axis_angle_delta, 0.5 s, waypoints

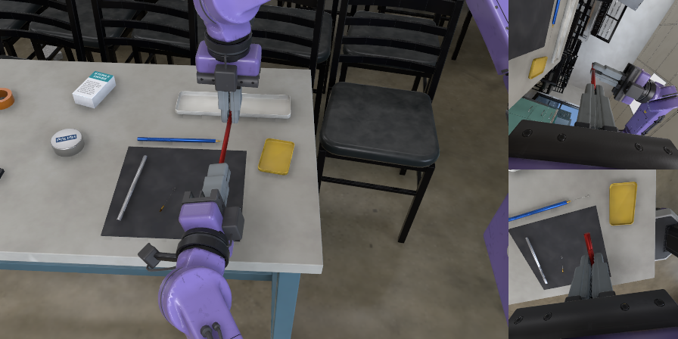R 528 -329 158, 0 0 -100, -100 0 0, 6. L 528 -196 150, 0 -100 0, 24 0 97, 2. Camera 434 296 693, 6 -68 -73, -100 -10 1

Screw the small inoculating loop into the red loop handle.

right position: 0.0 0.0 0.0; gripper: 0.0
left position: 0.0 0.0 0.1; rotation: 0.02 1.00 0.00 6.7; gripper: 1.3
